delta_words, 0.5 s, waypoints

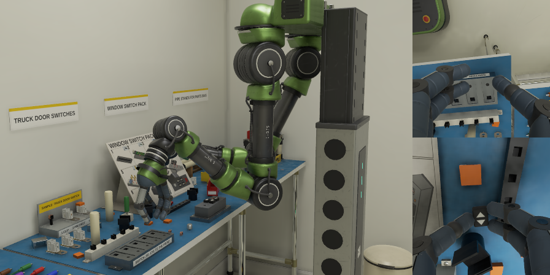R -192 519 1664, 7 100 -2, 95 -7 -31, 14, tips 0 -16 145, 12 15 146, -12 14 146. L -147 394 1165, 0 100 0, -64 0 -77, 26, tips 0 22 146, 12 -21 147, -12 -21 146. Base. Camera 545, 0 16 99, 100 1 0

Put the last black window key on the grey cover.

R right 98 up 42 away 1 tipnear 3 cw 5 tipright 7 close 13t500506498i500495499m500494498 L right 0 tipaway 0 open 1t500500500i500500500m500500500 B500501500
